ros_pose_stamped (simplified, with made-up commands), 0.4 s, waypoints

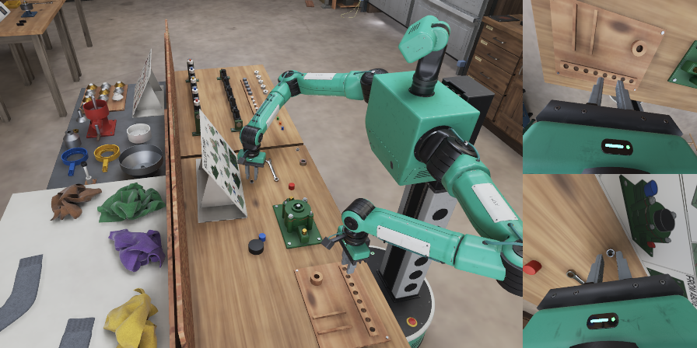R 568 -267 35, 0 0 -100, 90 -43 0, 24. L 403 357 157, -1 0 -100, 5 -100 0, 24. Base. Camera 818 1016 1083, -17 -76 -62, -98 22 1
right_pose: {position: {x: 0.5676, y: -0.2665, z: 0.0350}, orientation: {x: -0.846, y: -0.533, z: -0.001, w: 0.000}}
right_gripper: {position: 0.0241}
left_pose: {position: {x: 0.4028, y: 0.3568, z: 0.1572}, orientation: {x: 1.000, y: 0.026, z: -0.003, w: 0.001}}
left_gripper: {position: 0.0240}
base: {forward: 0.0000, left: 0.0000, turn_left: 0.000}

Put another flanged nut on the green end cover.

right_pose: {position: {x: 0.5693, y: -0.2701, z: 0.0340}, orientation: {x: -0.839, y: -0.544, z: -0.002, w: -0.003}}
left_pose: {position: {x: 0.4025, y: 0.3569, z: 0.1574}, orientation: {x: 1.000, y: 0.026, z: -0.003, w: 0.001}}
